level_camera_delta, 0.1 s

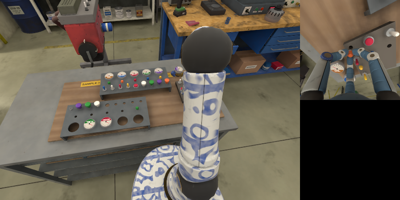R 201 598 502, -1 100 -1, 73 1 68, 11, tips 0 -13 147, 12 8 147, -11 7 146. Base. Camera 1542, 0 80 60, 100 0 0

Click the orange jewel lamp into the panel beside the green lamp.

R461468488500500500489t500519490i477485484m521488485 B500500500
